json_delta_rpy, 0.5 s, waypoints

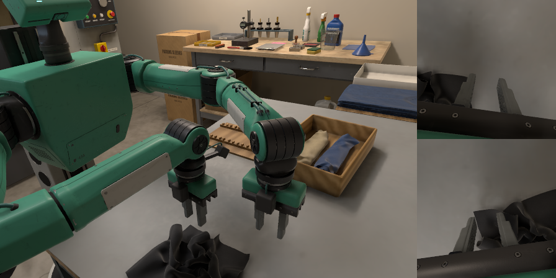R 545 -99 49, 0 -1 -100, 97 -24 0, 34. L 722 -83 76, 0 -1 -100, 100 -10 0, 36. Base. Camera 827 -490 514, -45 76 -48, 88 48 -6

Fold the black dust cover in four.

{"right": {"position": {"x": -5.3, "y": 0.4, "z": -6.2}, "rotation": {"roll": 0.0, "pitch": 0.1, "yaw": 0.0}}, "left": {"position": {"x": -0.6, "y": -12.6, "z": -2.0}, "rotation": {"roll": 0.2, "pitch": -0.1, "yaw": 0.5}, "grip": 0.30}}
